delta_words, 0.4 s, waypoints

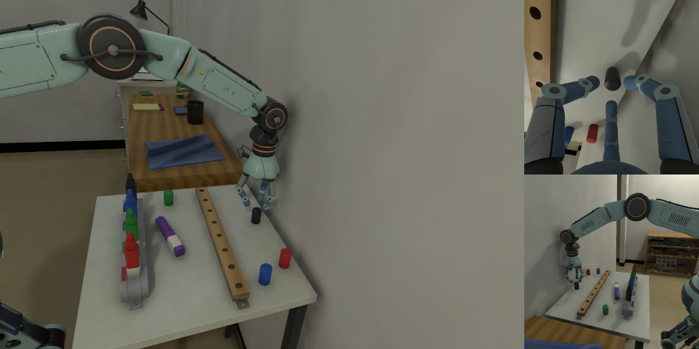R 37 452 707, 0 100 -1, 98 0 19, 38, tips 0 -27 147, 23 13 147, -23 13 147. Base. Camera 519, 5 46 89, 99 -11 0

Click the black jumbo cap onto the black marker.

R right 2 down 32 away 1 tipright 1 open 1t500500500i500501500m499501500 B500500500
